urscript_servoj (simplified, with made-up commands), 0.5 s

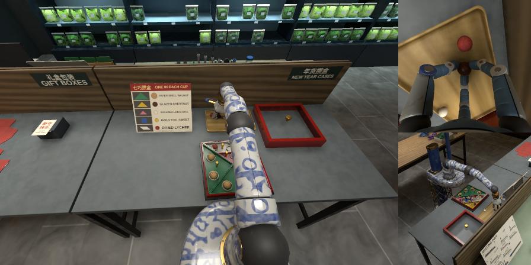R joints 1 75 -3 34 6 56 49, 777 -18 24, 26 3 -97, 59 -80 14, 24, tips 0 -21 146, 17 9 146, -18 10 146. Torso joints 579. Base. Camera 18 147 750, 65 -3 -76, -5 -100 0
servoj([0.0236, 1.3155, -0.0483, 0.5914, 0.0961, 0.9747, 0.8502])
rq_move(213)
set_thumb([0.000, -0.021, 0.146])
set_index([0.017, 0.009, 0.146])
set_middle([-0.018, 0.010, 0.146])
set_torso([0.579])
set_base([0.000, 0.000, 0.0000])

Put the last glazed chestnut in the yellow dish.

servoj([0.0246, 1.0841, -0.0663, 0.8599, 0.1025, 0.9423, 0.8942])
rq_move(239)
set_thumb([0.000, -0.013, 0.143])
set_index([0.005, 0.003, 0.140])
set_middle([-0.007, 0.004, 0.141])
